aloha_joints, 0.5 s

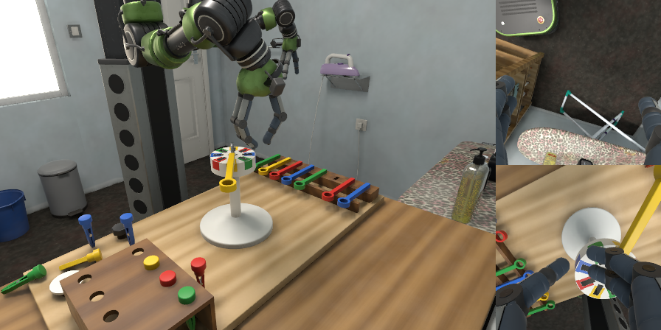R joints 31 2 104 38 -96 109, 456 -378 241, -3 -2 -100, -68 -73 3, 18, tips 0 -18 145, 12 17 147, -12 17 147. L joints 21 -19 126 -33 -85 -125, 329 382 260, 0 0 -100, 17 99 0, 126, tips 0 75 145, 12 -74 147, -12 -74 147. Torso joints 842. Base. Camera 655 -944 449, -34 85 -41, 93 36 -3
[0.371, -0.326, 2.204, -0.584, -1.486, -2.177, 1.00, 0.000, 0.075, 0.145, 0.012, -0.074, 0.147, -0.012, -0.074, 0.147, 0.549, 0.037, 1.808, 0.656, -1.674, 1.901, 0.14, 0.000, -0.018, 0.145, 0.012, 0.017, 0.147, -0.012, 0.017, 0.147, 0.842, 0.000, 0.000, 0.000]

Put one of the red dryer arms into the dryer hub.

[0.373, -0.328, 2.206, -0.582, -1.484, -2.178, 1.00, 0.000, 0.075, 0.145, 0.012, -0.074, 0.147, -0.012, -0.074, 0.147, 0.204, 0.096, 1.517, 0.737, -1.893, 1.115, 0.15, 0.000, -0.019, 0.145, 0.012, 0.017, 0.147, -0.012, 0.017, 0.147, 0.842, 0.000, 0.000, 0.000]
